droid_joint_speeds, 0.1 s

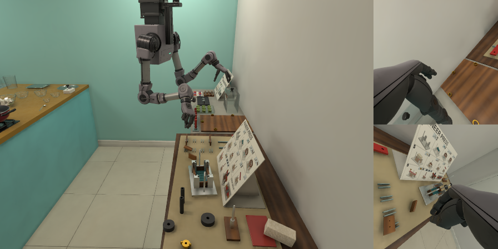R joints -9 2 114 -35 -86 34, 357 -385 203, -21 -23 -95, 74 -68 0, 0, tips 15 40 124, 21 56 126, 5 54 125, -11 41 61, -27 38 56. L joints 8 3 131 3 -101 2, 450 280 335, 0 0 -100, -100 0 0, 96, tips 15 12 123, 26 -105 124, 5 -106 125, -16 -106 122, -40 -102 103. Torso joints 683. Base. Camera 737 -1590 788, -27 87 -41, 95 30 0

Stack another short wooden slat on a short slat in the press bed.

[-0.42, 0.37, 0.24, 0.86, 0.65, -0.49, 0.58, 0.000, -0.043, -0.004, 0.005, 0.040, -0.004, 0.000, 0.029, -0.010, 0.000, 0.000, 0.000, 0.000, 0.000, 0.000, 0.00, 0.01, 0.00, 0.01, 0.00, 0.00, 0.00, 0.000, 0.000, 0.000, 0.000, 0.000, 0.000, 0.000, 0.000, 0.000, 0.000, 0.000, 0.000, 0.000, 0.000, 0.000, 0.000, 0.000, 0.000, 0.00]
